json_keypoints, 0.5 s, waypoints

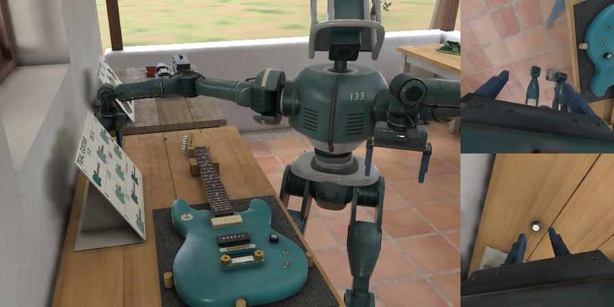R 76 -803 64, 1 1 -100, -95 30 -1, 45. L 378 176 245, 0 0 -100, 0 -100 0, 110. Base. Camera 1404 114 745, -86 -29 -42, -32 95 -2
{"right": {"points": [74.1, -804.7, 183.8, 106.9, -813.3, 64.2, 44.6, -793.6, 63.5]}, "left": {"points": [377.6, 176.2, 365.1, 377.7, 111.1, 245.1, 377.5, 241.1, 245.0]}, "base": [0.0, 0.0, 0.000]}

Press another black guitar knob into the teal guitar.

{"right": {"points": [75.9, -803.6, 177.8, 108.8, -812.7, 58.2, 46.5, -793.0, 57.5]}, "left": {"points": [377.7, 176.2, 365.2, 377.8, 111.1, 245.2, 377.6, 241.1, 245.1]}, "base": [-0.5, -0.3, 0.000]}
